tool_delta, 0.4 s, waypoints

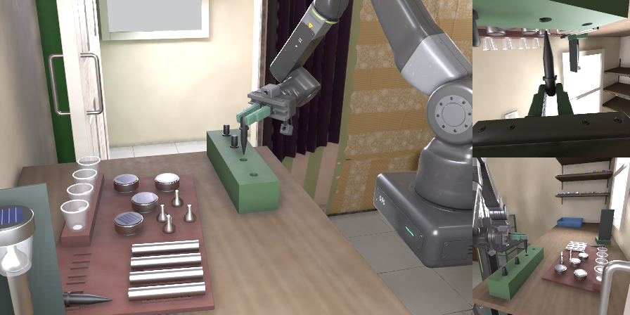R 27 356 1068, -66 13 -74, 75 0 -66, 15. Camera 527, 1 39 92, 100 -1 0

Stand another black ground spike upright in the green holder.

R525501503500498500485
